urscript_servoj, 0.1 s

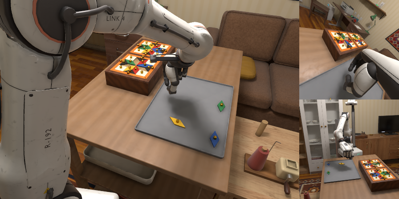R joints 35 11 107 28 51 -91, 584 -225 95, 0 0 -100, 96 27 0, 4, tips 24 48 155, 25 86 157, 9 62 105, -14 57 94, -30 56 84. Torso joints 342. Base. Camera -87 -218 578, 77 8 -63, 13 -99 3
servoj([0.6114, 0.1999, 1.8663, 0.4971, 0.8967, -1.5799])
rq_move(247)
set_thumb([0.024, 0.048, 0.155])
set_index([0.025, 0.086, 0.157])
set_middle([0.009, 0.062, 0.105])
set_ring([-0.014, 0.057, 0.094])
set_little([-0.030, 0.056, 0.084])
set_torso([0.342])
set_base([0.000, 0.000, 0.0000])

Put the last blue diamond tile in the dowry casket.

servoj([0.7045, 0.1887, 1.9081, 0.5141, 0.9072, -1.6617])
rq_move(246)
set_index([0.025, 0.085, 0.157])
set_middle([0.008, 0.062, 0.105])
set_ring([-0.014, 0.057, 0.093])
set_little([-0.030, 0.056, 0.085])
set_base([0.000, 0.000, 0.0001])
